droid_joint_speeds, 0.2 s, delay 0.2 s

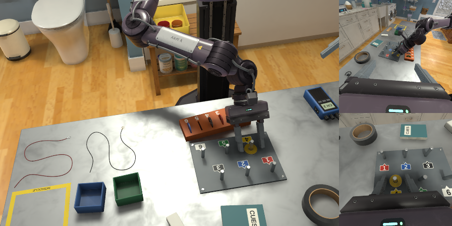R joints 62 20 -71 78 -49 -52 -71, 660 -23 25, 64 6 -76, 10 -99 0, 50. L joints 55 65 -42 92 -61 31 -130, 569 214 211, 29 -83 -47, -94 -33 0, 110. Torso joints 721. Camera 1198 -235 787, -67 -1 -74, 7 100 -7

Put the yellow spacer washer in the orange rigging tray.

[0.00, 0.00, 0.00, 0.00, 0.00, 0.00, 0.00, 0.57, 0.00, 0.00, 0.00, 0.00, 0.00, 0.00, 0.00, 0.00, 0.000]
